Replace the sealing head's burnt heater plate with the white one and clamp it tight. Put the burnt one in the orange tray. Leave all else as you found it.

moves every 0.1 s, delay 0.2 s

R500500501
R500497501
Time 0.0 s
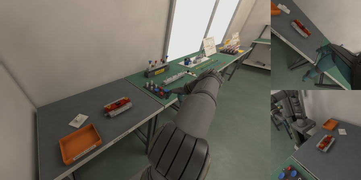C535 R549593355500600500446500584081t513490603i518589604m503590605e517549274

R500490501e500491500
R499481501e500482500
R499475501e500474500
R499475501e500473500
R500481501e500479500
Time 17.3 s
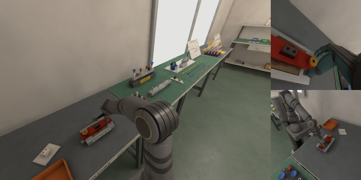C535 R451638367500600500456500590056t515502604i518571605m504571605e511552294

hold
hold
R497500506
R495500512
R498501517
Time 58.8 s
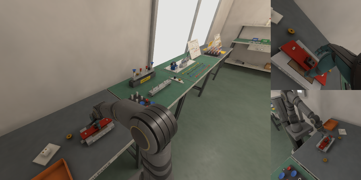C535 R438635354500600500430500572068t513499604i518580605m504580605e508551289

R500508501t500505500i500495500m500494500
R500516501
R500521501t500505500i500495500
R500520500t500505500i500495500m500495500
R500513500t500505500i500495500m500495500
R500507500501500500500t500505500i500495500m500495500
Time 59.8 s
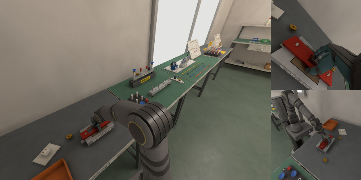C535 R438641355500600500430499572047t513509604i518568605m504568605e506552292

Rt500509500i500495500m500497500
Rt501515498i499491499m500495499
Rt501517497i499489498m500494499
Rt501517497i500488498m500493499
Ri500488498
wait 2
R501492501
R501484501
R500476501
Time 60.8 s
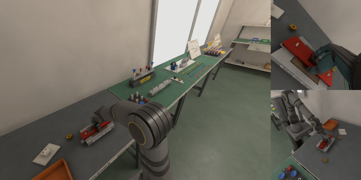C535 R438641354500600500430500572043t513511604i518566605m503567605e506552292

R499472501
R494470506
R487471514
R474478527
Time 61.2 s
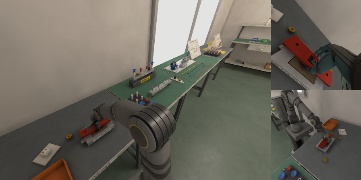C535 R438634355500600500430500572043t513511604i518566605m503567605e508551289

R463489539e484516546
R456505547
R455519548
R462534540
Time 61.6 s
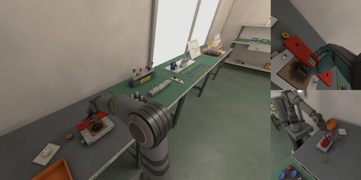C535 R429629365500600500430500571043t513511604i518566605m503567605e504555299

R472545529
R483548517
R492545509
R497536503
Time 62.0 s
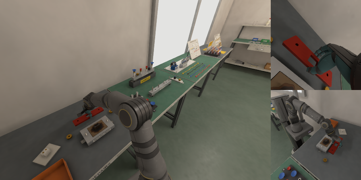C535 R419639375500600500430500572043t513511604i518566605m503567605e495565312

R500526501500500500500
R501515500
hold
R501502500
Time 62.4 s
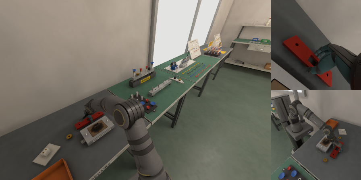C535 R418651376500600500430500572043t513511604i518566605m503567605e492568315

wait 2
Rt500509499i500494499m500497499
Rt501500500i500500501m500499500
Rt500499500i500501500m500501500
Rt500499500i500502500m500502500
Rt500499500i500502500m500503500
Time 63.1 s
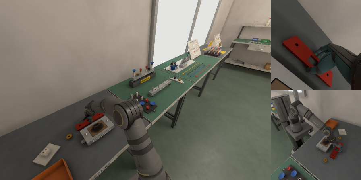C535 R418652376500600500430500572046t513509604i518567605m503568605e492568315

Rt500498500i500503500m500503500
Rt500494500i500507500m500507500
Rt500495500i500508500m500507500
Rt500497500i500507499m500507500
Ri500503500
Ri500499500
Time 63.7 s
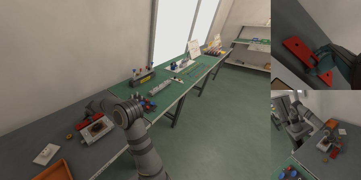C535 R418652376500600500430500572058t513504604i518575605m503574605e492568315

hold
hold
R500490501m500500501
R501479500
R504462497m500498500
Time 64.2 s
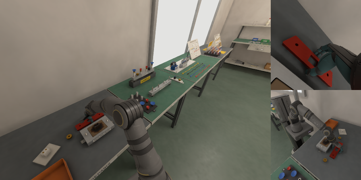C535 R418652376500600500430500572060t513503604i518575605m503577605e492568315

R509450491
R519447481m500498500
R528451471
R537464462m500499500
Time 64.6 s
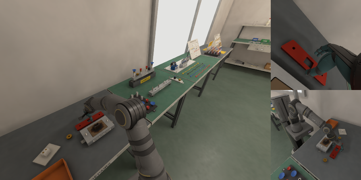C535 R420639374500600500430500572059t513504604i518575605m503575605e496563310

R541477458
R540490460
R535500465
R527508474
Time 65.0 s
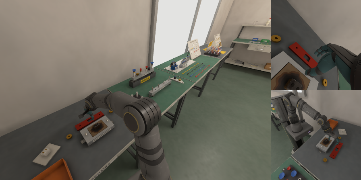C535 R431629362500600501430499572059t513504604i518575605m503575605e506553296

R518513483
R510511491
hold
hold
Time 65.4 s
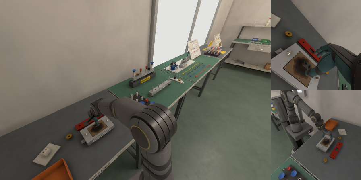C535 R438631355500600500430500572059t513504604i518575605m503575605e508551288

hold
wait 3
R500508501t500506500i500495500m500495500
R499516502
R499521502i500495500m500495500
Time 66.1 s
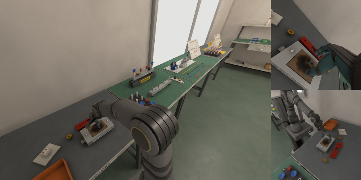C535 R438633355500600500430500572057t513505604i518574605m503574605e508551288

R499520501t500505500i500495500m500495500
R500514500t500505500i500495500m500495500
Ri500495500m500495500
Rt500504500i500495500m500495500
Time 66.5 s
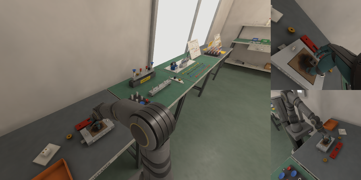C535 R438638355500600500430500572045t513510604i518568605m503568605e507552292

Rt500504500i500495500m500495500
Rt499504500i500495500m500495500
Rt499504500i500495500m500495500
Rt500504500i500495500m500495500
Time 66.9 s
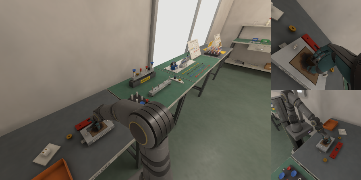C535 R438640355500600500430500572034t513515604i518562605m503562605e507552292

Rt500504500i500495500m500495500
Rt500504500i500495500m500495500
Rt500504500i500495500m500495500
Rt500505500i500495500m500495500
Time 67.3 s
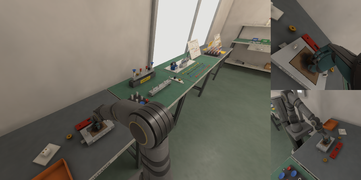C535 R438640355500600500430500572024t513520604i518556605m503555605e507552292

Rt500505500i500495500m500494500
Rt500501500i500499500m500499500
Rt501507498i500496498m500498498
Rt501514496i499492497m500496497
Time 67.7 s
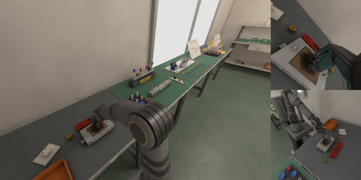C535 R438640355500600500430500572017t513522605i518552606m503552606e507552292

Rt501517494i499490496m500494497
Rt501516495
Ri500489496m501493497
hold
hold
